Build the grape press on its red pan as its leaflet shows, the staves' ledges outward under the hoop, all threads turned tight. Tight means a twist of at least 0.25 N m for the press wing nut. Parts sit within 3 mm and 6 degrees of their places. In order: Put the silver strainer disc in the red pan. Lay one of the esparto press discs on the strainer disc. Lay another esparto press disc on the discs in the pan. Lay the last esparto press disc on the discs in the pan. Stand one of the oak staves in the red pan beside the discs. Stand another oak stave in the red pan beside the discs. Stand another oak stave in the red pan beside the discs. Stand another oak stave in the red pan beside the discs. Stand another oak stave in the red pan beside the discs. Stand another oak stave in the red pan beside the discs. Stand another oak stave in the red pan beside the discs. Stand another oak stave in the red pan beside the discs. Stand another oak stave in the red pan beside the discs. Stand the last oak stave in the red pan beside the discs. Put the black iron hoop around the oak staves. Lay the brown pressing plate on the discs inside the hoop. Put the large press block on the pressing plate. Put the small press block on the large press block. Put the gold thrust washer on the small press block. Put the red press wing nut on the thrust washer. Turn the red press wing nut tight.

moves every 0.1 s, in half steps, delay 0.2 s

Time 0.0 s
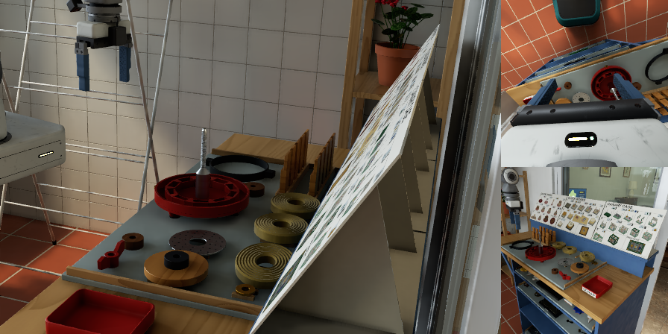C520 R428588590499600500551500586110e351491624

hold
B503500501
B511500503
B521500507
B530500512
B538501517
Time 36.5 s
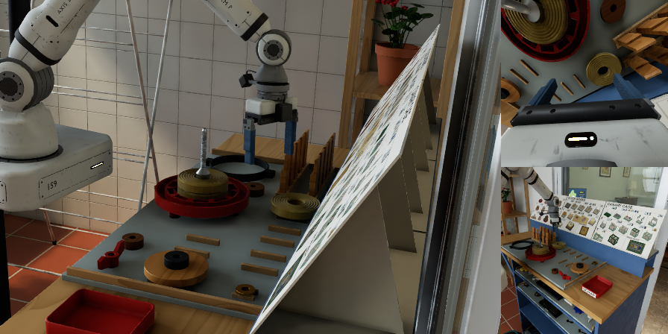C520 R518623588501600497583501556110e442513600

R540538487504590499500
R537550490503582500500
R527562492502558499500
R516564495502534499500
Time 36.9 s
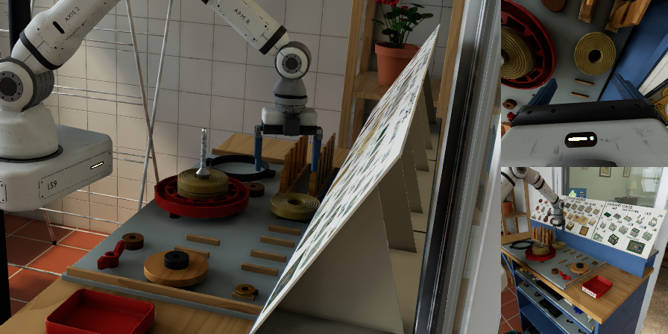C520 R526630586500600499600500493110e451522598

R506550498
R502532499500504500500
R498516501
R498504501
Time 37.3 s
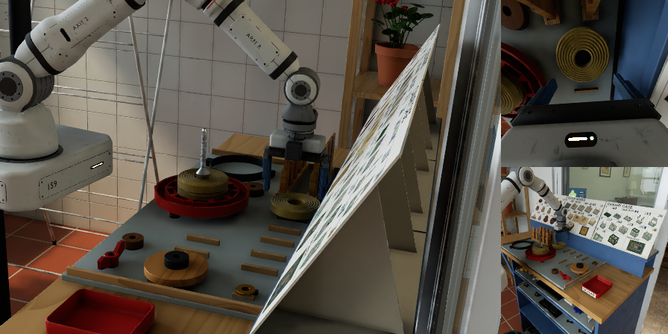C520 R530641585500600500596500471110e456527597

hold
hold
hold
R499508498
R497518500
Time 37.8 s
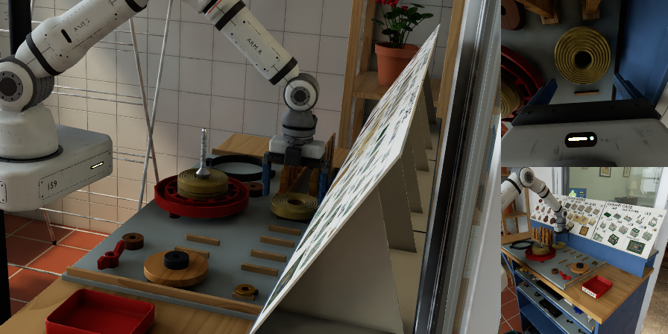C520 R529643585500600500596500471110e456528597

R497528500
R498530501
R500528503
R501522504
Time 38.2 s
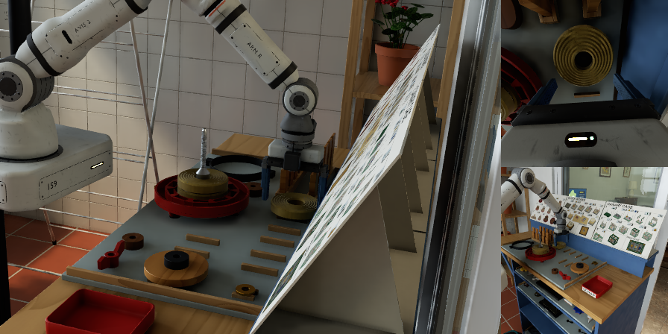C520 R529647585499600500596501471110e458530596

R503514510
R505506514
R505500514
R503498510
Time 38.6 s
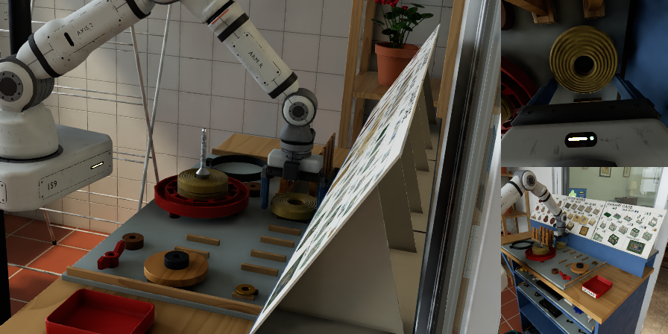C520 R529651586499600500596501471110e460532597

R500498507
hold
hold
R500500500502500499482
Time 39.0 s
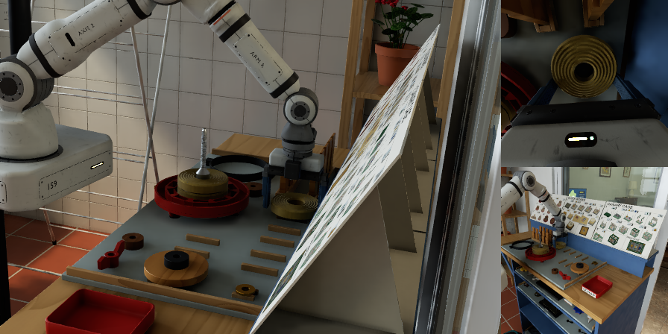C520 R530651588500600500596500471110e460532598

hold
hold
hold
hold
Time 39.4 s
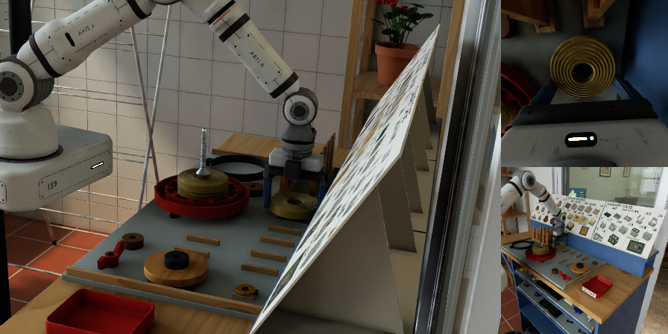C520 R530651588500600501596500471106e460532598

hold
R500490500
R498478501
R496458501
R488442501
R476420501502500499500
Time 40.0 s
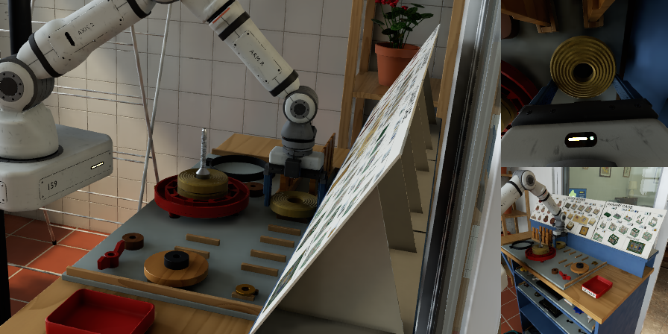C520 R530649588500600500596500471105e458530598

R461406502
R442396503504500499500
R430396503507500500500
R417400503507500500500
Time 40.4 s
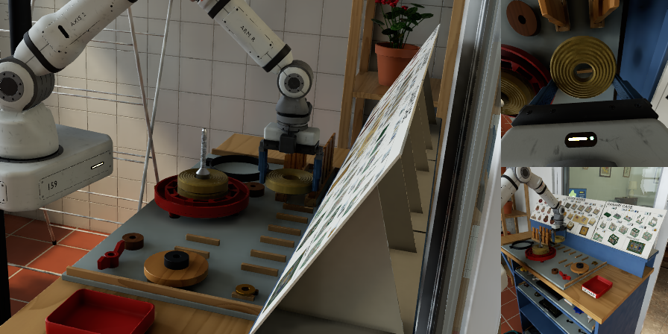C520 R524632588501600501596499471105e446517599

R411406502507500500500
R405414504509500498500
R402420503509500498500
R402430503509500498500
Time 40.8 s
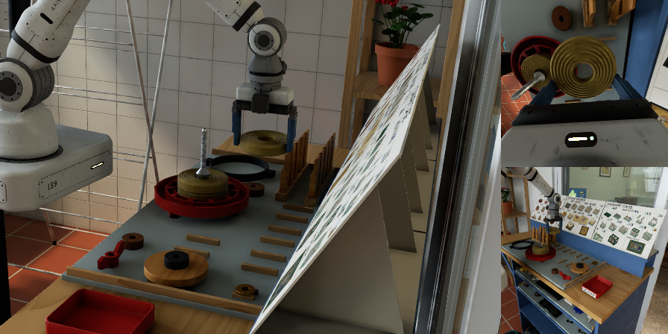C520 R507612589503600506596499471105e425502600

R406442505507500500500
R418464504507500500500
R431486502506500501500
R453514500504500499500
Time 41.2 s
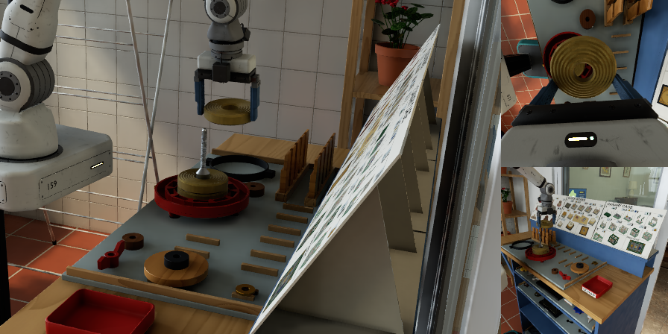C520 R489599590504599511596499471105e408495602

R473532500503500500500
R487534500
R496524501
R498512501
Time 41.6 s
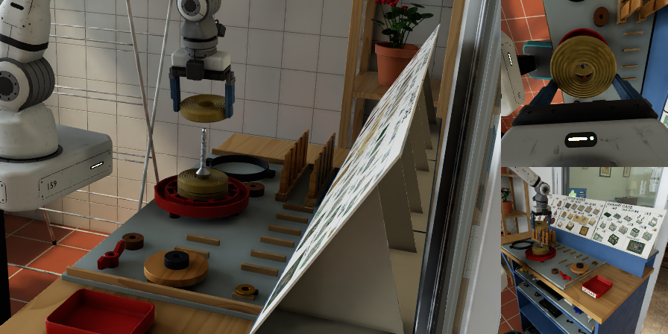C520 R478602591505599515596500471105e401493603

R500502500
hold
hold
hold
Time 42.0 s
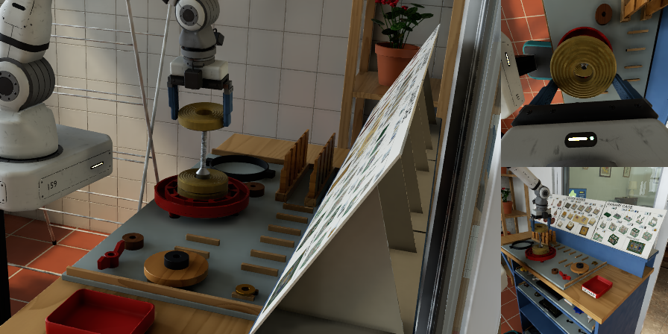C520 R478604591505599515596500471105e401494602

R500508500502500499500
R499522498
R499544498
R500560500
R500574500
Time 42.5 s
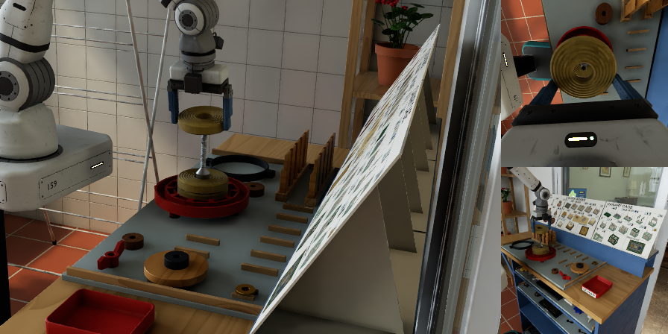C520 R478607590505599515596500471105e403494602

R500578500
R500570500
R500556500
R498548501
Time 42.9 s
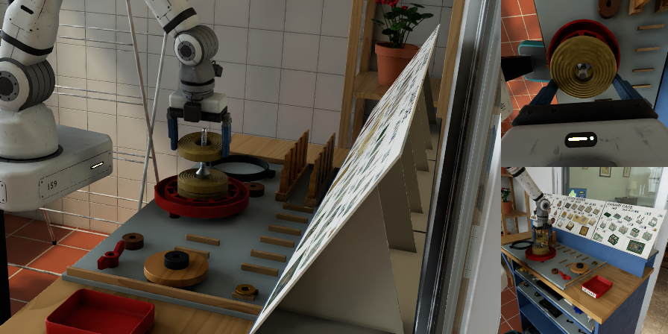C520 R478625590505599515596500471105e415498599

R498542501
R500534500
R499524498
R499512498
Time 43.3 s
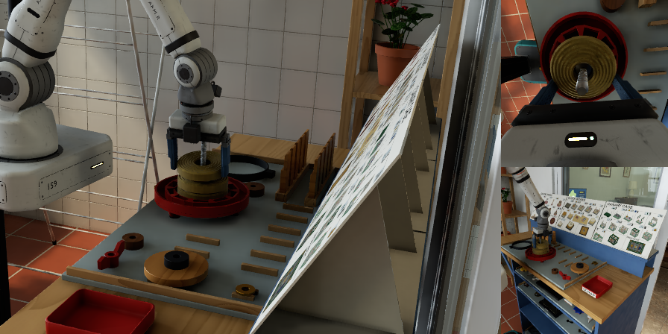C520 R478634591505599515596500471105e422501597

R500506500502500499510
hold
R500502500500500500500
hold
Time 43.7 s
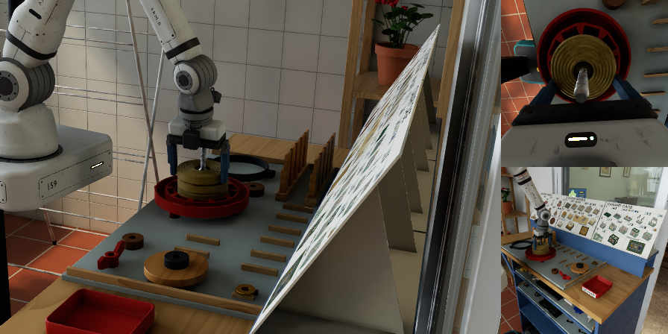C520 R478635590505599516596500471109e423502596

hold
hold
R500488500
R500474500
R500450500
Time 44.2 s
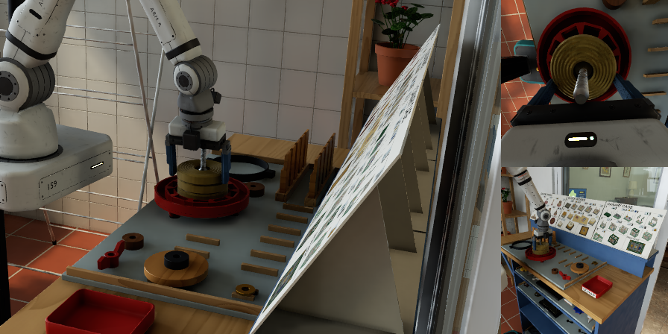C520 R478636590505599516596500471110e423502596

R498428501
R501402502
R505386504
R516392511498500501500
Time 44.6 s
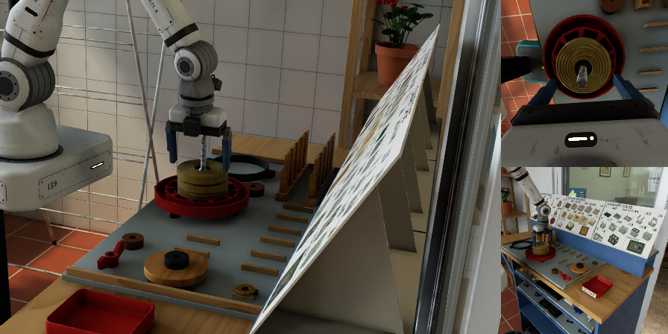C520 R478624590505599516596500471110e412497599

R533412520496500501460
R558444534494500502460
R579472545494500502460
R596502555492500503460
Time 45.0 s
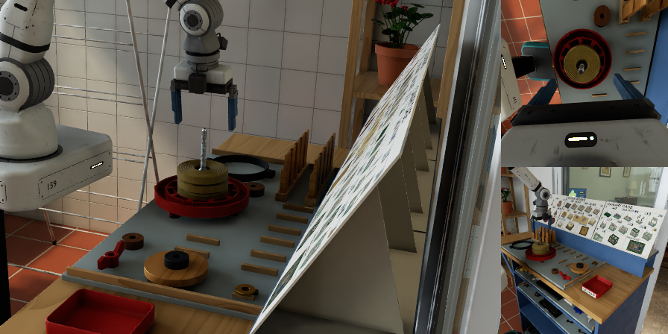C520 R481605592505599514596499471110e404494602

R605520559492500503460
R607530562491500502460
R607534562491500502460
R602544559491500502460
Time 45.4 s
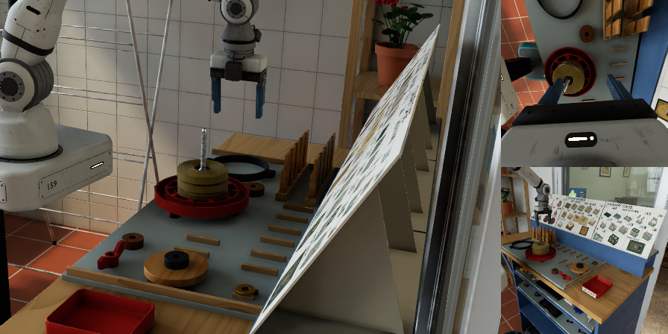C520 R503604604502600508596500471075e423501606

R595554553491500502500
R572562539
R545564526497500500500
R520552510
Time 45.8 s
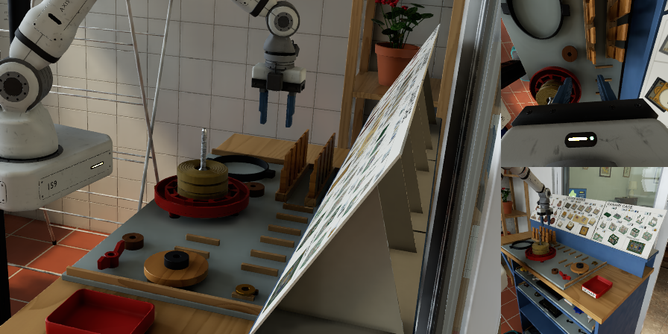C520 R523613616500600501596500471039e442513612

R508536504
R500516500
hold
hold
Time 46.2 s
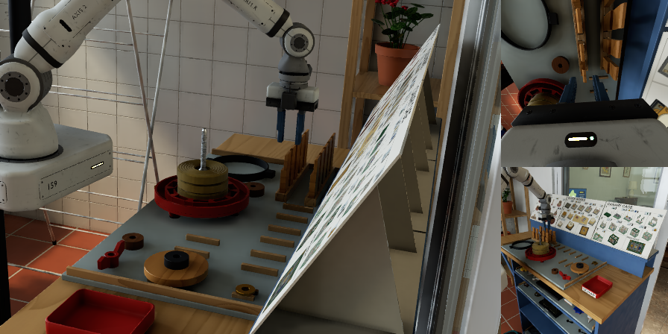C520 R528623618500600500596500471031e447518613

hold
hold
R499512498
R499524498
R499542498
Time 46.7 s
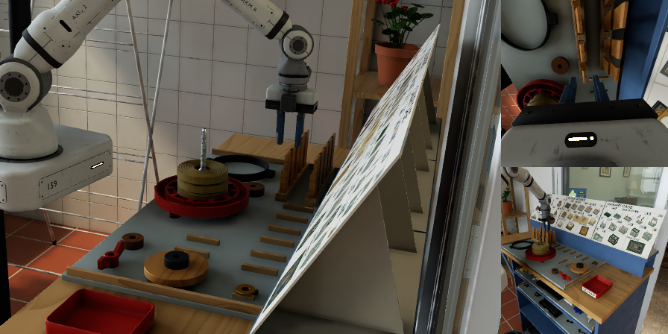C520 R527623618500600500596500471031e447517613

R500552497
R499546498
R500532500
R498514501
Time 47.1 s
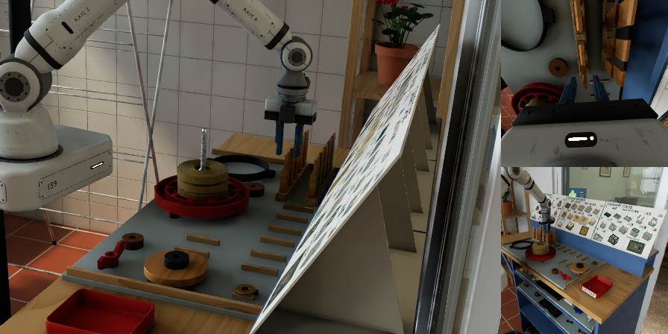C520 R527631618500600500596500471031e450520613

hold
R500500500
R500500500500500500470
hold
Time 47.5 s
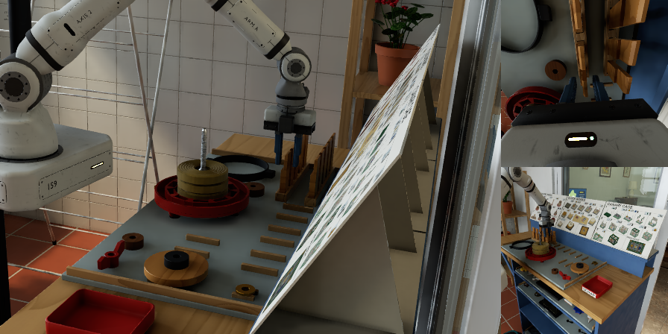C520 R527635618500600500596500471031e452522613

hold
hold
hold
hold
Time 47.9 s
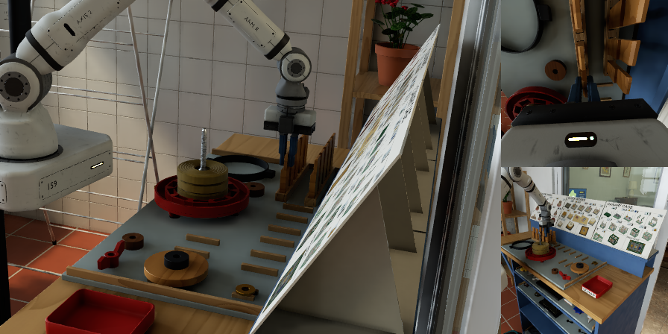C520 R527635618500600500596500471008e452522613

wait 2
R500490500
R500474500
R499450498
R496432498500496500500
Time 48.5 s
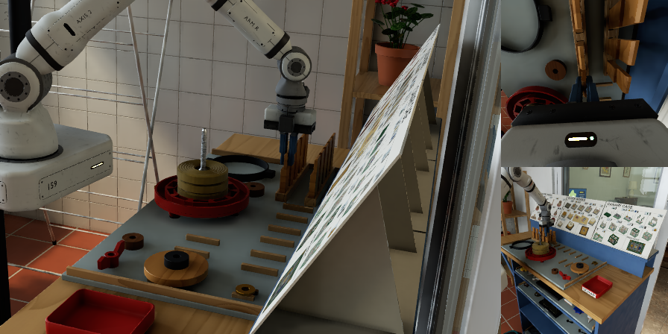C520 R527633618500600500596500471007e451521613

R491420494500480500500
R486420488498460501500
R477432480498436501500
R471448474498416501500
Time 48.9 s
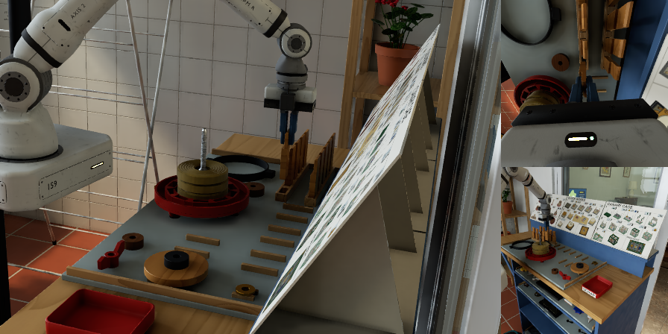C520 R526618616500600500599500485007e444515612

R467464472500406500500
R466474471500402500500
R466478471498402501500
R466480471498402501500
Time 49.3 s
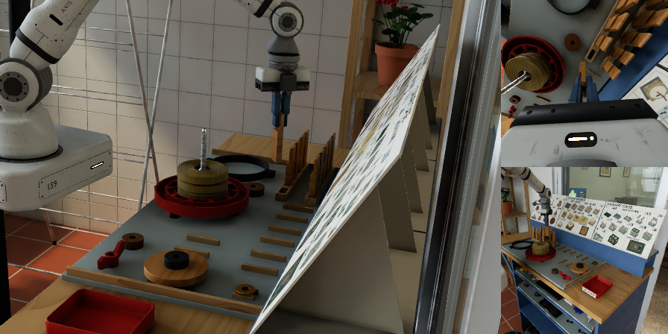C520 R519609611500600500588499547007e436508610

R466480471498402501500
R466480471498402501500
R466480471498402501500
R466480471498402501500
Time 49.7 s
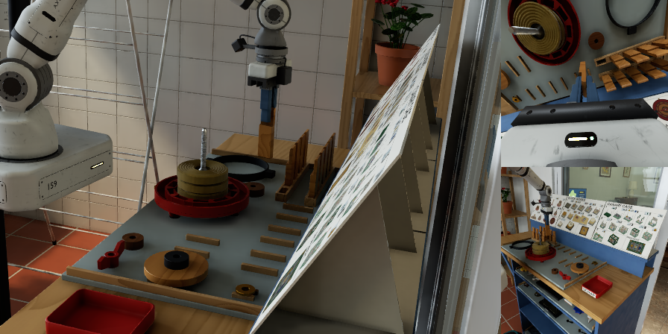C520 R512605605500600500536500593007e429504607

R466480471498402501500
R467480472498404501500
R466482471500404500500
R466484471500402500500
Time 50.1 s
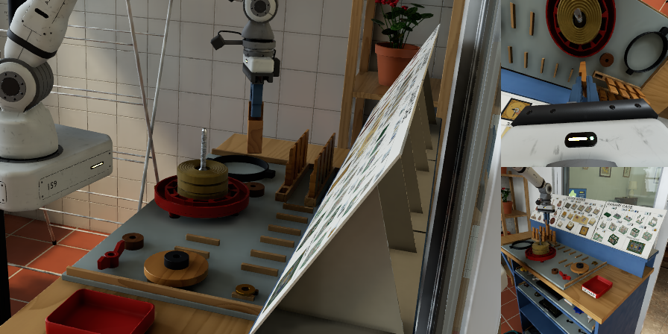C520 R505601599500600500467500595007e422501605

R466496471498404501500
R468510474497408500500
R474534479498426501500
R481552484500448500500
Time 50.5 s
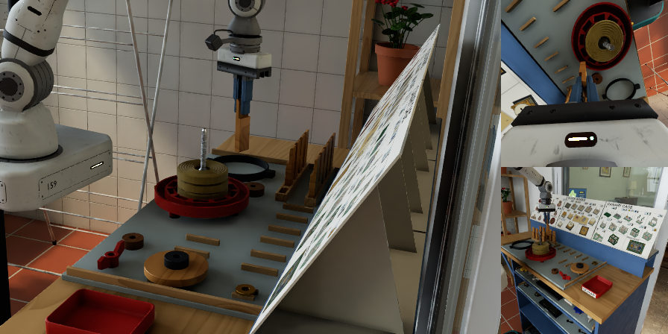C520 R498600593500600500415500552007e416498604

R491572492500472500500
R498578497500488500500
R500566500
R500546500
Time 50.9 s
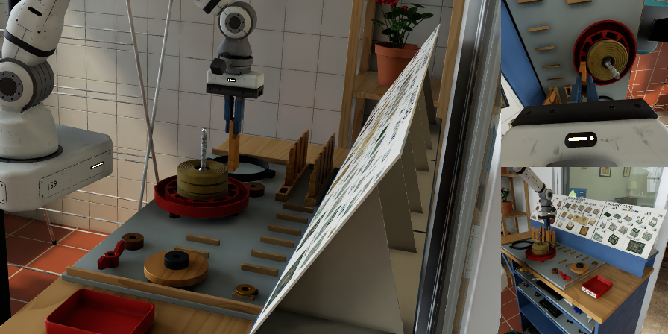C520 R495612591500600500405500530007e419499603

R500528500
R500520500
R500510500
hold
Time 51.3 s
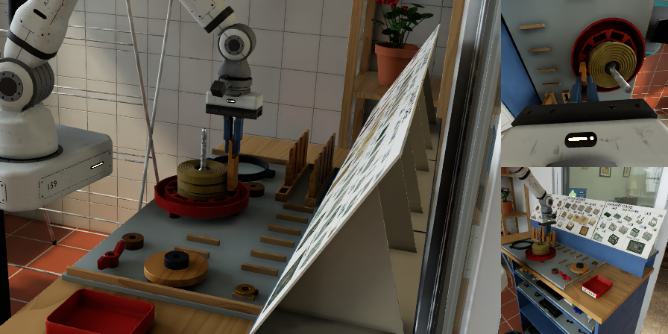C520 R495621591500600500404500529007e425502602

hold
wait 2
R499502498
R498504497
R498508497
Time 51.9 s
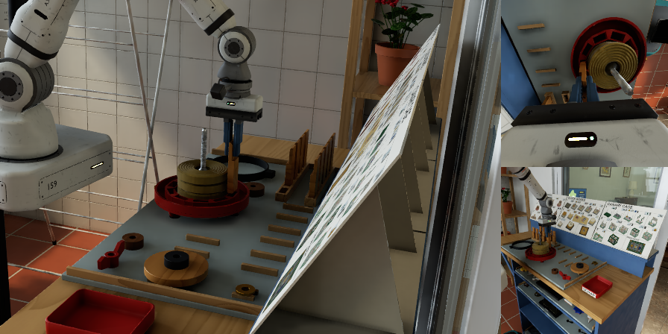C520 R495622591500600500404500529007e426503602

R499510498
R500512500
R500510500
R500510500
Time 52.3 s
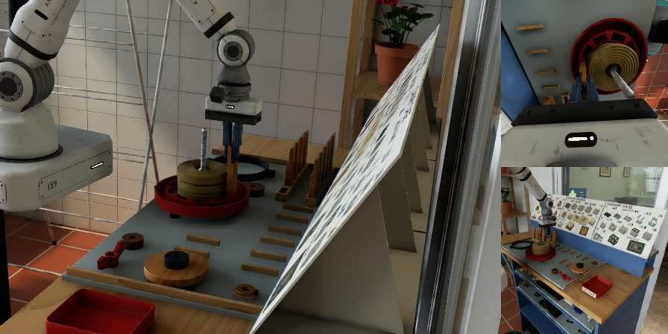C520 R495624591500600500404500529007e427503601

R500510500
R500512500
R498512501
R498510501
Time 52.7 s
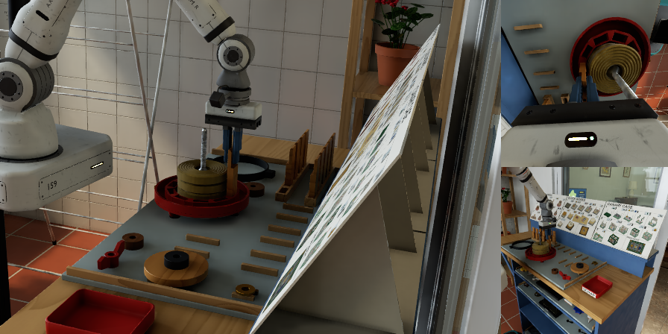C520 R495626591500600500404500529007e428504601

R500510500
R499508498
R500500500
hold
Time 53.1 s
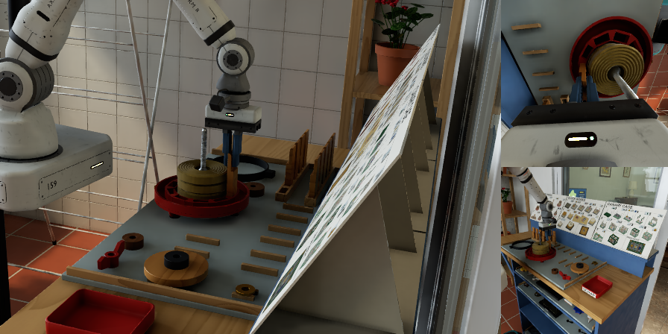C520 R495628591500600500404500529007e429504601

hold
hold
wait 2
R499500498500500500515
hold
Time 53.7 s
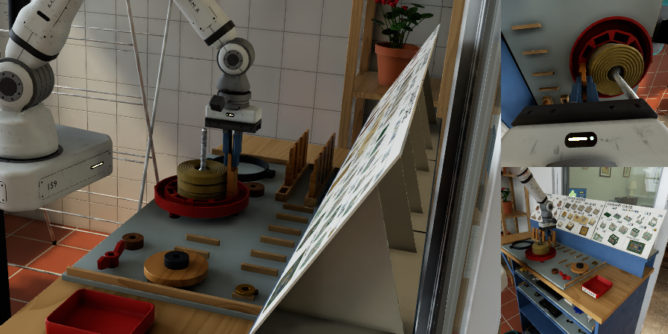C520 R495628591500600500404500529007e429504601

hold
hold
R498496501
R498488501
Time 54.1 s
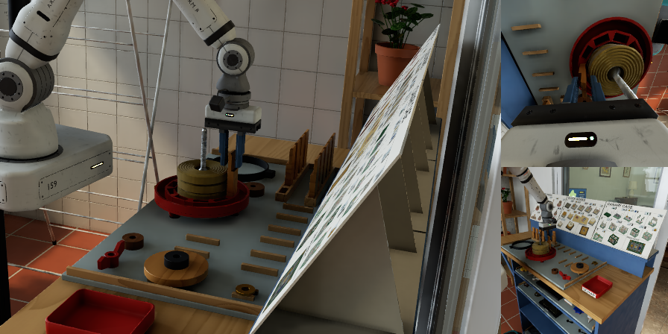C520 R495628590500600500404500529022e429504601

R500474500
R500454500
R502438503
R510434513
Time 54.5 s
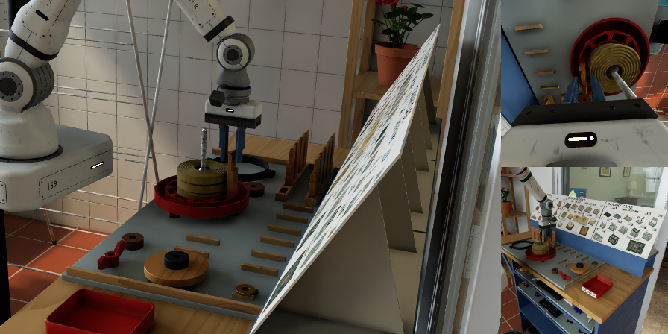C520 R495623590500600500404500529022e426503601

R522440526500500500508
R543458548
R561474567
R573492583
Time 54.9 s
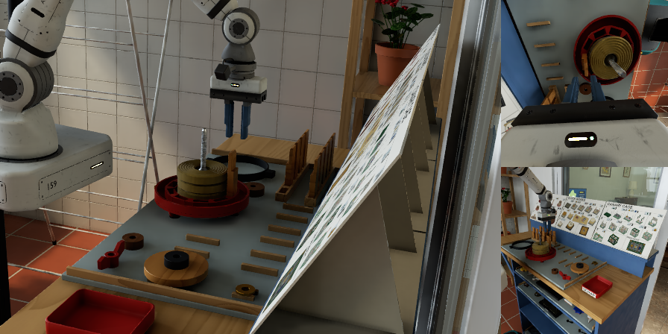C520 R500611596500600500404500529026e422501604

R579502588
R580508590
R579512588
R574524585
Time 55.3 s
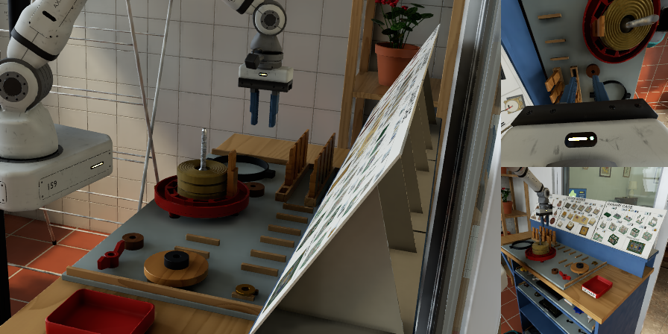C520 R516610613500600499404500529030e434507611

R564538572
R546550551
R527552530
R511540512
